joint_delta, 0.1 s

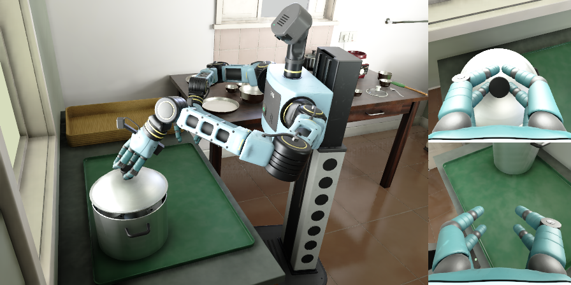R joints 72 51 -74 127 -99 50 -89, 421 6 153, 22 70 -67, 95 -30 0, 50, tips 19 -33 131, 19 33 131, -19 33 131, -19 -33 131. L joints 103 64 -88 95 -103 69 -59, 618 333 243, 62 -3 -78, -4 -100 0, 2, tips 19 11 128, 19 -7 126, -19 -20 130, -19 19 131. Torso joints 589. Base. Camera 489 1137 767, -13 -86 -49, -99 12 4

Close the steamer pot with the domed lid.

R500500500500500500500499t500500500i500500500m500500500r500500500 L499509501500502501494498t500496498i500507497m500520493r500480492 B500500500
